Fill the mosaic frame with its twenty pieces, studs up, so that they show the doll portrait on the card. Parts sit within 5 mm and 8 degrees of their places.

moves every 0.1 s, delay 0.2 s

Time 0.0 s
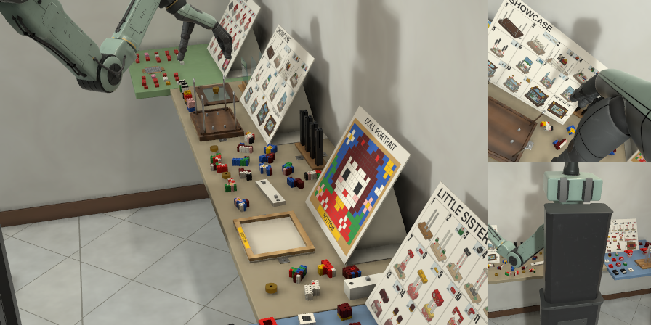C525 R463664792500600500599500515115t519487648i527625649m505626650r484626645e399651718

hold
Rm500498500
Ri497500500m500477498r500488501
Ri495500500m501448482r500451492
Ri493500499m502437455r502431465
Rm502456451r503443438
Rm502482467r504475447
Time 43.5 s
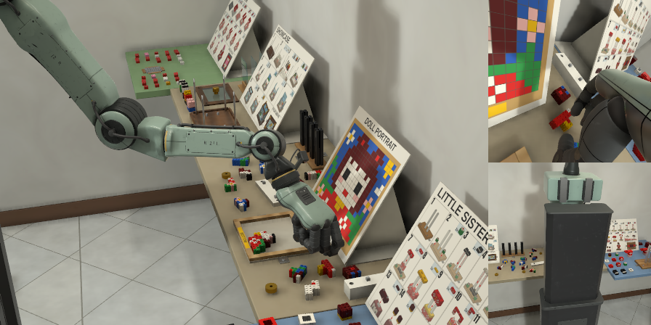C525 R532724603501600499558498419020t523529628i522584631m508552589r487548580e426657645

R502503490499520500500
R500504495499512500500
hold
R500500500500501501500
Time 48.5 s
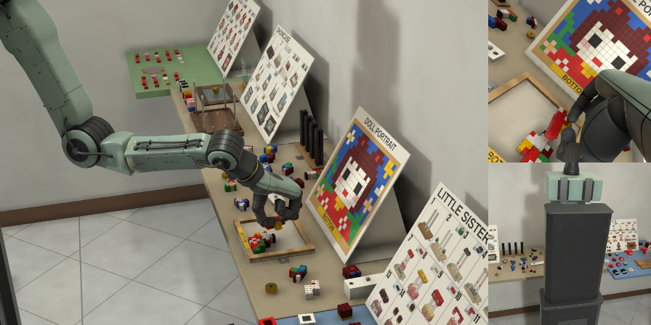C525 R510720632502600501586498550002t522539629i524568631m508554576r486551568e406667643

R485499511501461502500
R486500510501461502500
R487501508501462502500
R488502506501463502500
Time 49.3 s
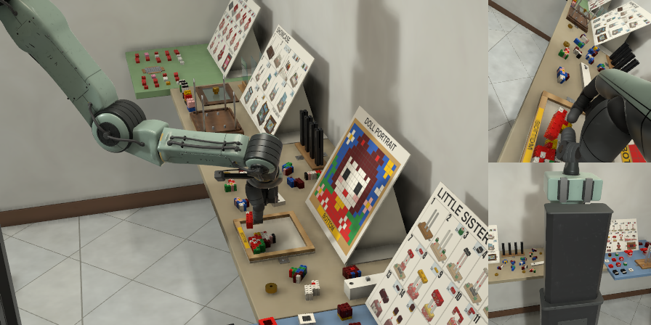C525 R499721640499600502492498600002t522539629i524568631m508554576r486551568e428654637

R499507500500497501500
hold
hold
hold
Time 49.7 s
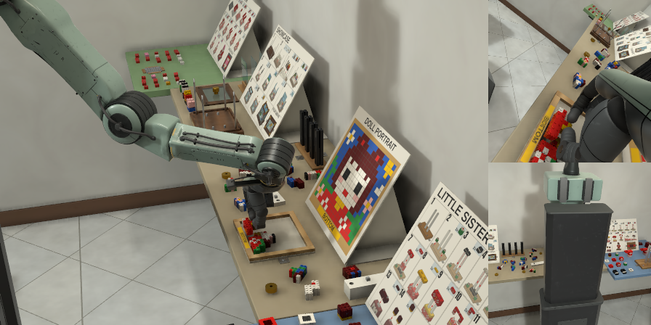C525 R498725640498600502479498598002t522539629i524568631m508554576r486551568e431652637

R500501501496501500500
R501502502493503500500
R501503502495502500500
R500504501498501500500
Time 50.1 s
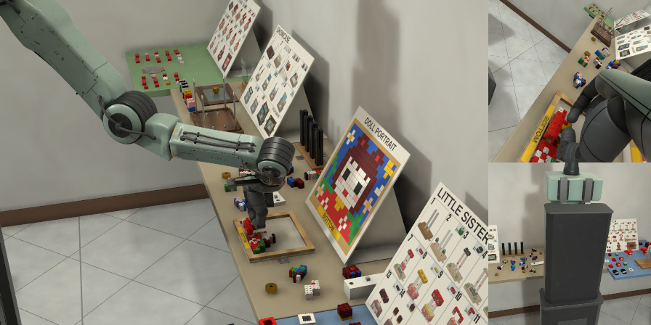C525 R498725640498600498480502598002t522539629i524568631m508554576r486551568e430653639

R500505500
R500506499
R501504500
R501502501
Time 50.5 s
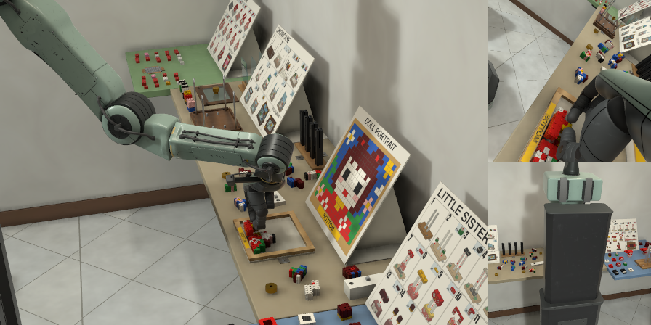C525 R498727640497600495482505598002t522539629i524568631m508554576r486551568e430653639

R501501500
R501502500
R500503500
R500504500
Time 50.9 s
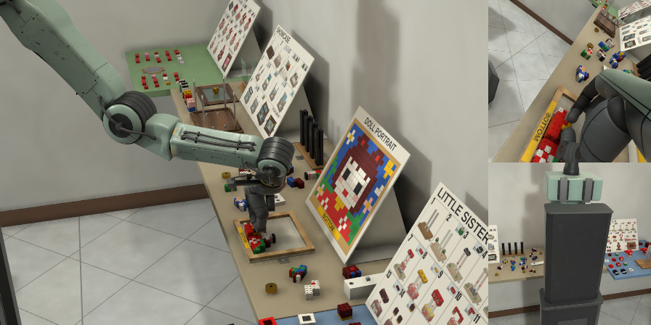C525 R499728640497600495482505598002t522539629i524568631m508554576r486551568e431652639

R499504499
R499502498
R500501498t500507496i501494498r500501499
hold
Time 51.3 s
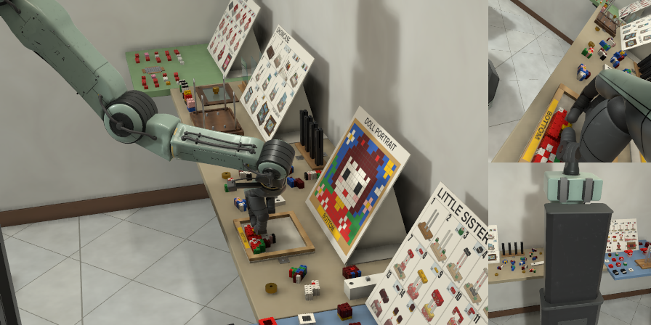C525 R498730640497600495482505598002t522539629i524568631m508554576r486551568e431652639

hold
hold
Rt500503498i500497498
Rt500500501i500499500
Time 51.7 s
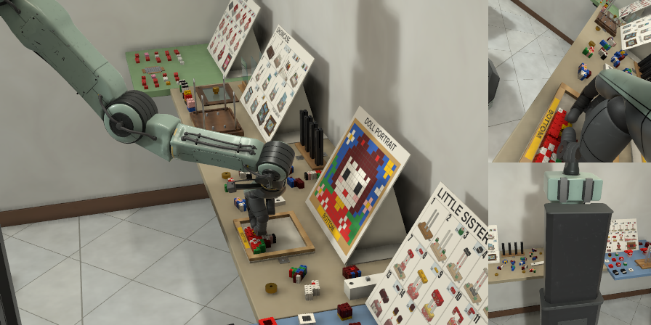C525 R499730640497600495482505598002t522540629i524569632m508554576r486552567e431652638

Rt500499500i500501500
Rt500499500
Rt500498500i500502500
Rt500496500i499506500m500499506r500498505
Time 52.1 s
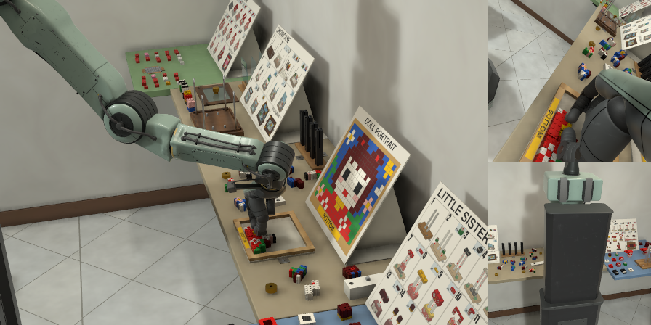C525 R499730640497600495482505598003t522539629i524569631m508554576r486552567e431652638

Rt500496500i499507499m500500507r500497508
Rt500498500m500500507r500498509
Rt500501500m500500507r500499507
Rm500499506
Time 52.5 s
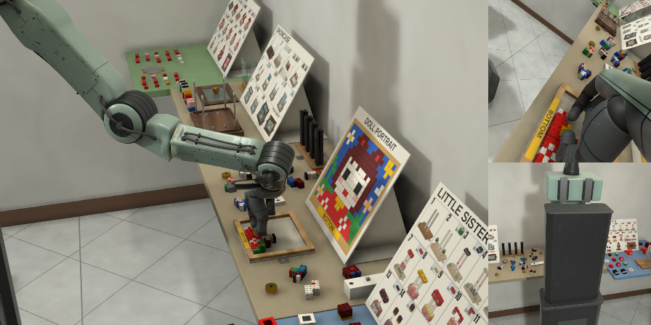C525 R499730640497600495482505598010t522535629i523576631m508553583r487549575e431652638

R499496499500501500500r500500502
R499489499500503500500r500500501
R495486495500509500500
R489487488500518500500
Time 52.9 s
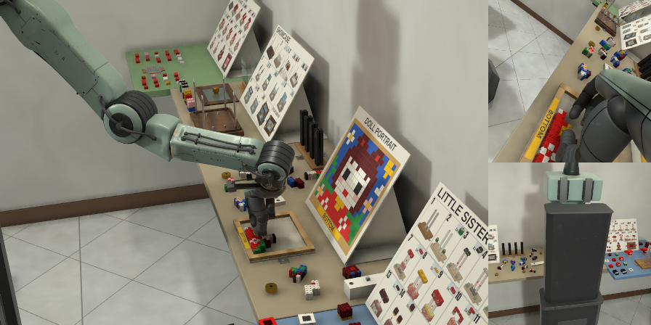C525 R499728639497600495483505598009t522536629i523577631m508552589r487549579e430653639

R484488483501525500500
R480487478501529500500
R478486476501530500500
R476484474501532499500
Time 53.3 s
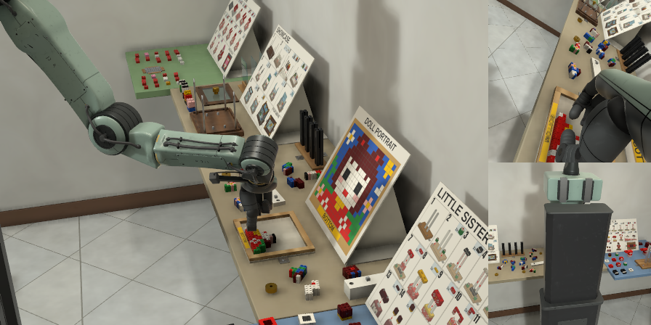C525 R493722634496600496513504599009t522537629i523577631m508552589r487549579e415663638

R473484471500534499500
R471483470500536500500
R470482469501538500500
R469483469500539499500
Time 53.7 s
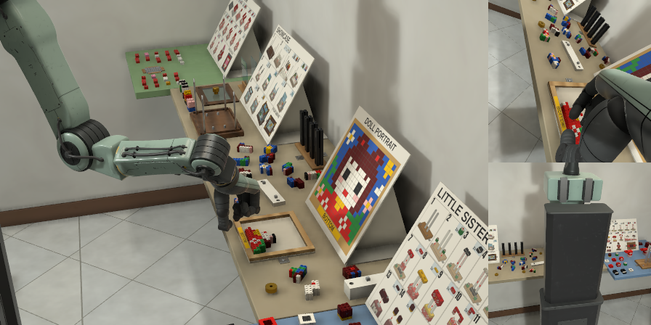C525 R482715622497600499559503580009t522537629i523577631m508552589r487549579e396671640

R469483470499539499500
R470484471499538500500
R471484471500539500500
R471485473499539500500
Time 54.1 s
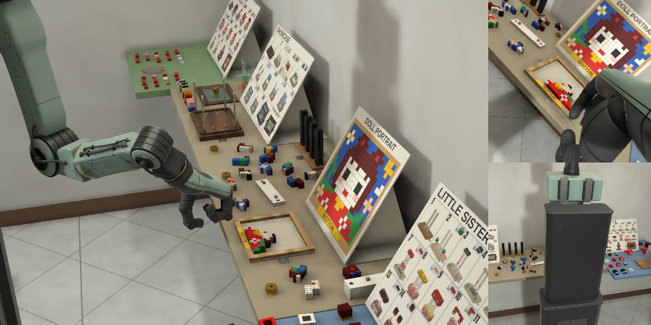C525 R468707609498600501594501533009t522537629i523577631m508552589r487549579e379675648

R472486474499538500500
R474488477499537500500
R477491480498535500500
R483495485498530501500
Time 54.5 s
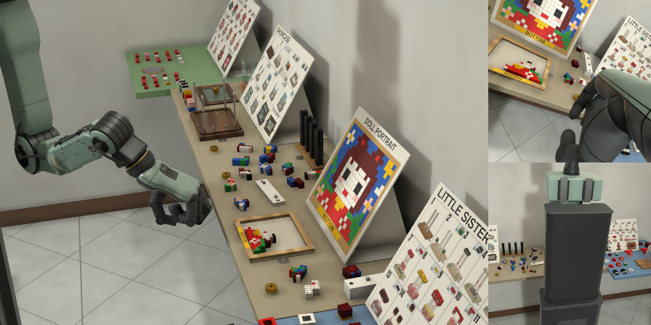C525 R456700597500600502597501475009t522537629i523577631m508552589r487549579e369676657

R488498490499525501500
R494499494499516500500
hold
hold
